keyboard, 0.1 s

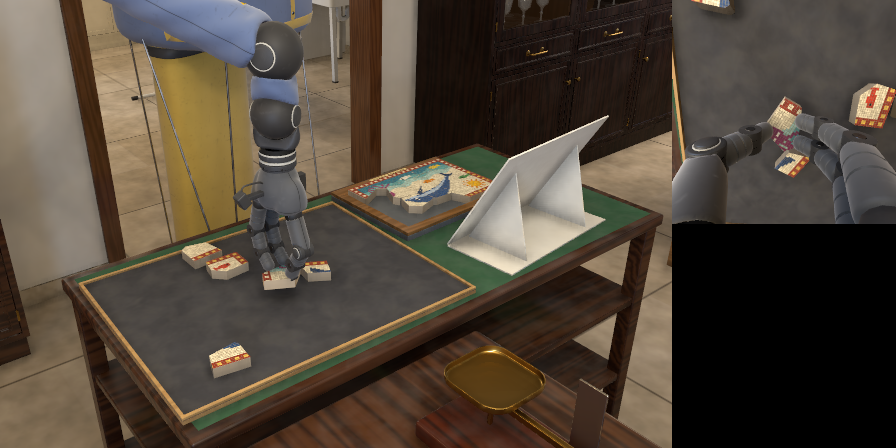R -103 633 1087, -1 100 0, -63 0 78, 26, tips 0 -25 176, 15 23 179, -15 23 178. Camera 710, -1 46 89, 100 2 0

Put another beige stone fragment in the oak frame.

> d8 r4 w16 q1 x15
